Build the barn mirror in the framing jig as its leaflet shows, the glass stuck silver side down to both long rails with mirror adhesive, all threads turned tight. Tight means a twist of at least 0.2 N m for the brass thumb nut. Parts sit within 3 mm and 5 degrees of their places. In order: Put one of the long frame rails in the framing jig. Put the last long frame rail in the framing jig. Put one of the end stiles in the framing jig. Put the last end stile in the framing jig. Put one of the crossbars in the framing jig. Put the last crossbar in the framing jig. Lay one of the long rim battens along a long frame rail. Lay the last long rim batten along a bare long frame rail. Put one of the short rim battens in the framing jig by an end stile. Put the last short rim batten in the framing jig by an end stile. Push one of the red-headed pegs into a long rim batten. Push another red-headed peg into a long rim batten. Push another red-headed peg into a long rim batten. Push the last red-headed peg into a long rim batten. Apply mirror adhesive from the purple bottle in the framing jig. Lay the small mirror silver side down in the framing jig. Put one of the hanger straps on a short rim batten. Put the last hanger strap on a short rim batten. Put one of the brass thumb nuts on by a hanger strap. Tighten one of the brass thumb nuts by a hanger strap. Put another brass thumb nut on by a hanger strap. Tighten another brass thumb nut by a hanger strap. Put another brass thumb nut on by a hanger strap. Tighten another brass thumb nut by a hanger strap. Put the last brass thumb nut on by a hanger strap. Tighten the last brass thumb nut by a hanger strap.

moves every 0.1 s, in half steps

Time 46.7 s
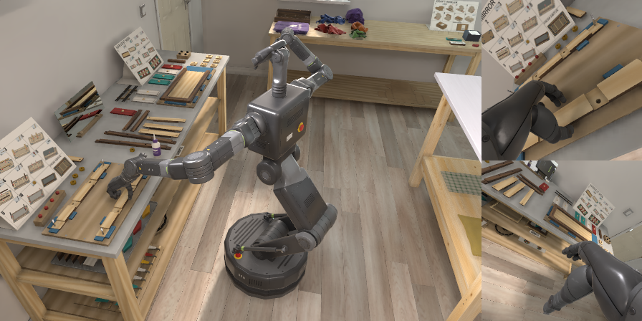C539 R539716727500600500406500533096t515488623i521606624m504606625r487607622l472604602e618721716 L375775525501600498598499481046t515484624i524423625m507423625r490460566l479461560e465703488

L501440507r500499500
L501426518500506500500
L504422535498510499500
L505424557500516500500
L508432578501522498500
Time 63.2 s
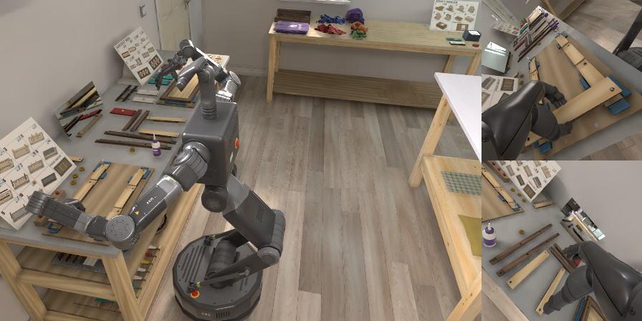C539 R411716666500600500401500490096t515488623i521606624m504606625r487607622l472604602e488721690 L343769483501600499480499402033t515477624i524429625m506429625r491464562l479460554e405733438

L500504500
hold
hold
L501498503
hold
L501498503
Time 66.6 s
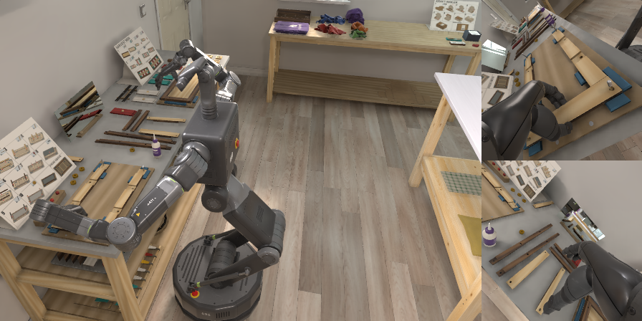C539 R411716666500600500401500490096t515488623i521606624m504606625r487607622l472604602e488721690 L343778483501600500480500402034t515478624i524430625m506429625r491464562l479460554e406736439

Lt501491498i500505499m500504499
Lt500499500i500500501m500500501
Lt500501500i500499500m500499500
Lt500501500i500498500m500498500
Lt500501500i500498500m500498500
Lt500502500i500497500m500497500
Lt500505500i500495500m500496500r500499501l500500502
Lt500504500m500496500r500498502l500501504
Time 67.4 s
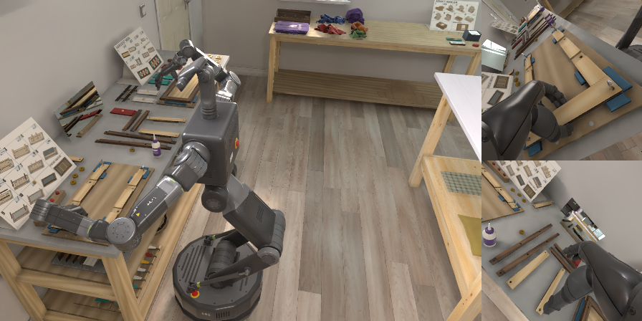C539 R411716666500600500401500490096t515488623i521606624m504606625r487607622l472604602e488721690 L343778483501600500480500402042t515482625i524425626m506425625r491464562l479460555e406736439

Lt500502500
hold
Lr500499501l500500502
hold
Lr499499501
Lr499499501
L501492498r500499501
L501480498r500499501
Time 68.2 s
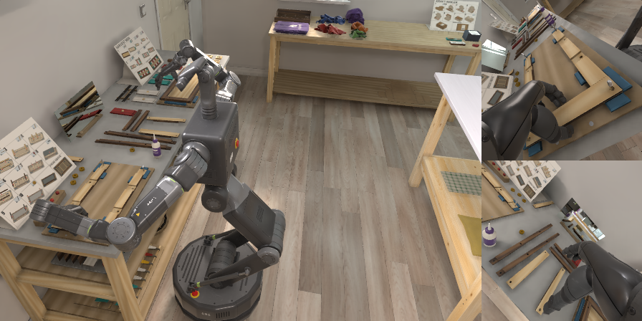C539 R411716666500600500401500490096t515488623i521606624m504606625r487607622l472604602e488721690 L343778483501600500480500402047t515484625i524423626m506423626r490461565l479461559e406736439

L499462502
L500444504r500499500e493476497
L503432512
L504424524500498500500
L505424542500496500500
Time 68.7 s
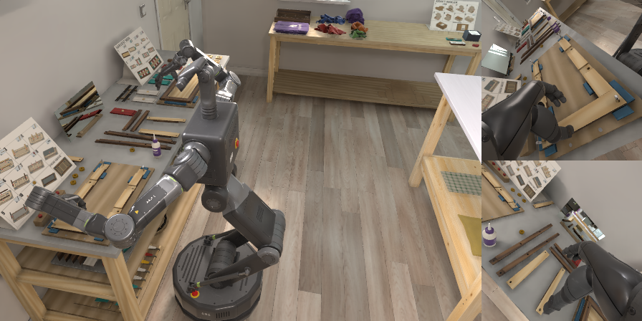C539 R411716666500600500401500490096t515488623i521606624m504606625r487607622l472604602e488721690 L343763486501600500481500402047t515484625i524423626m506423626r490460566l479461559e405731438

L506426560500492500500
L509430572500492500500
L511430578501492498500
L510430579501492498500
L510432579500492500500
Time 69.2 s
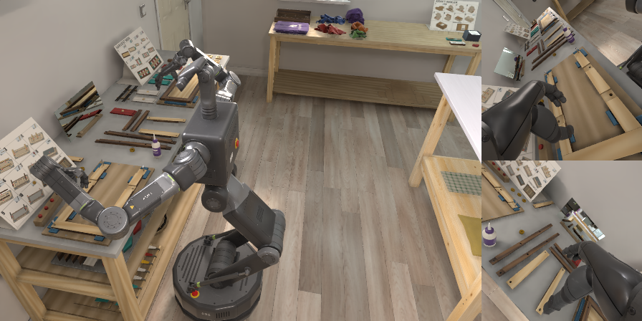C539 R411716666500600500401500490096t515488623i521606624m504606625r487607622l472604602e488721690 L345744504501600500488500401047t515484625i524423626m506423626r490460566l479461559e397727444

L510432579500492500500
L510432579500490500500e462470540
L510432579502490501500
L510430579502492501500
L510430579500492500500
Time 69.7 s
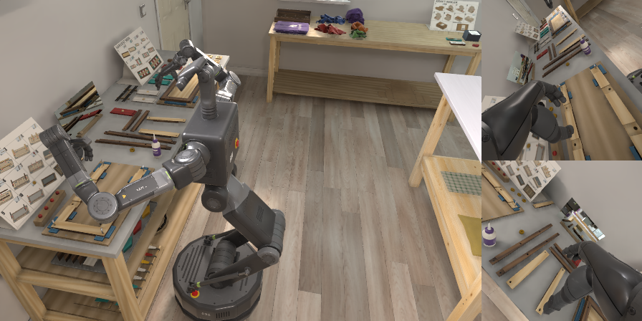C539 R411716667500600500401500490096t515488623i521606624m504606625r487607622l472604602e488721690 L348726526501600500496500400047t515484625i524423626m506423626r490460566l479461559e387720456

L511430578500492500500
L510438569502492501500
L509452553502494501500
L506470531
L501486512
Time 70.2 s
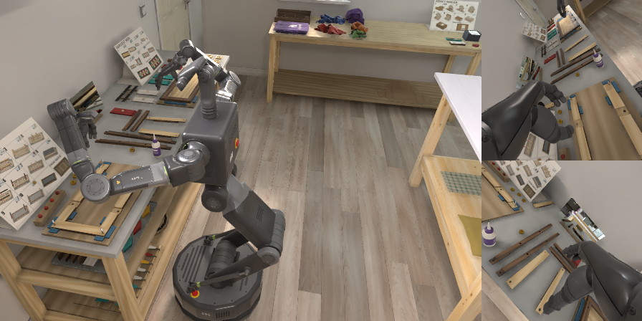C539 R411717667500600500401500490096t515488623i521606624m504606625r487607622l472604602e488721690 L350712542501600499501499400047t515484625i524423626m506423626r490460566l479461559e380712468

hold
hold
hold
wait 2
L502500496
hold
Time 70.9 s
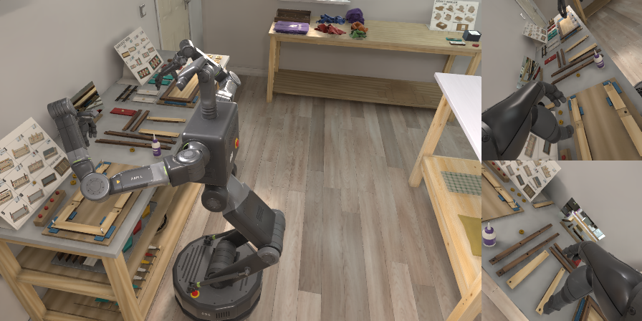C539 R411716667500600500401500490096t515488623i521606624m504606625r487607622l472604602e488721690 L350712542501600500501500400047t515484625i524423626m506423626r490460566l479461559e380712468

hold
hold
B500499496
B501497486
B502494470
B502491454
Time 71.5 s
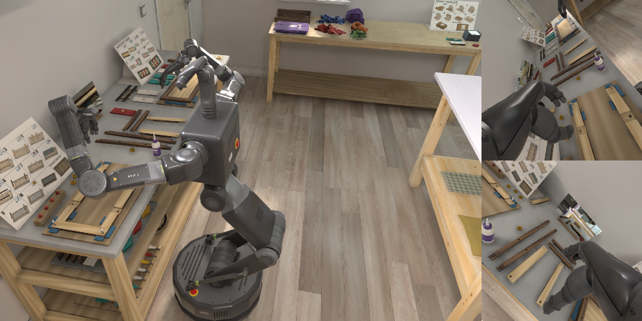C539 R418716671500600500400500496096t515488623i521606624m504606625r487607622l472604602e494721690 L349712551501600500496500400047t515484625i524423626m506423626r490460566l479461559e376712474

B502489442
B503487434
B503485429
B503485428
B502487432
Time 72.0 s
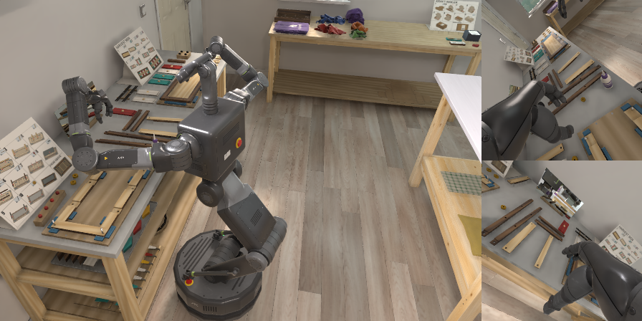C539 R449717689500600500402500520096t515488623i521606624m504606625r487607622l472604602e526721688 L353712589501600499471500404047t515484625i524423626m506423626r490460566l479461559e361712506

B502488439
B502490451
B502493464
B501497480
hold
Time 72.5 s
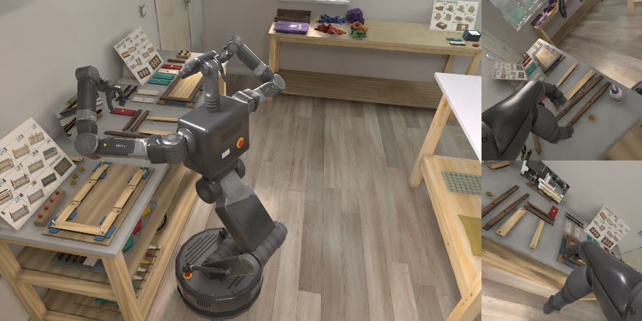C539 R468717695500600500406500533096t515488623i521606624m504606625r487607622l472604602e547720682 L359712609501600499458500409047t515484625i524423626m506423626r490460566l479461559e355712529

hold
hold
hold
hold
hold
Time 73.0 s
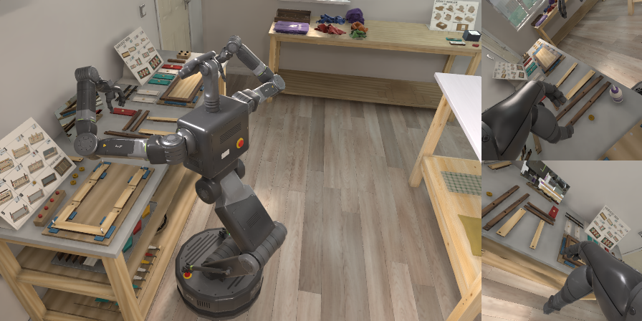C539 R468716695500600500406500533096t515488623i521606624m504606625r487607622l472604602e547721682 L359712608501600499458500409047t515484625i524423626m506423626r490460566l479461559e355712529

hold
hold
L509512513500498500500
L521528532500496500500
L534546551500492500500
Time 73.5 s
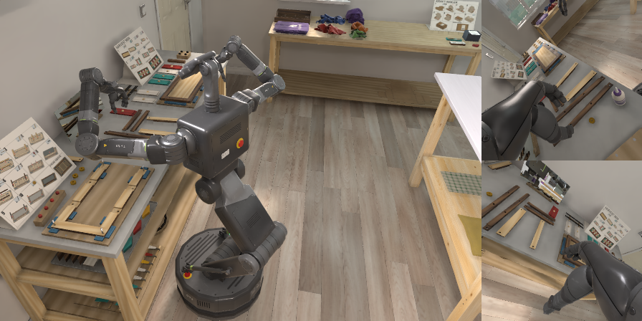C539 R468716694500600500406500533096t515488623i521606624m504606625r487607622l472604602e547721682 L362716613501600499460500408047t515484625i524423626m506423626r490460566l479461559e355714531

L542556566502490501500
L548562573500490500500
L547562575500490500500
L547564575502490501500
L546562572502490501500
